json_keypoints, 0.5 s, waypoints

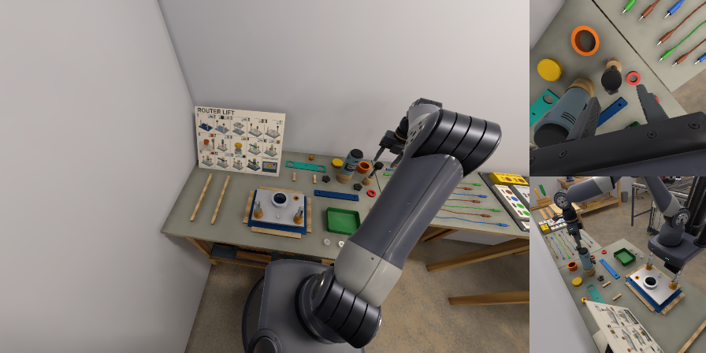R 582 -251 172, -2 1 -100, -45 -89 0, 54. Base. Head 9 52. Camera 16 164 707, 61 9 -79, 15 -99 0
{"arm": {"points": [584.0, -252.2, 291.6, 598.7, -217.9, 171.7, 565.6, -284.2, 171.6]}, "base": [0.0, 0.0, 0.000], "head": [0.150, 0.907]}

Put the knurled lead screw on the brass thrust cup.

{"arm": {"points": [593.4, -254.1, 277.6, 609.0, -220.3, 157.7, 576.3, -286.7, 157.6]}, "base": [-0.2, -0.1, 0.000], "head": [0.148, 0.906]}
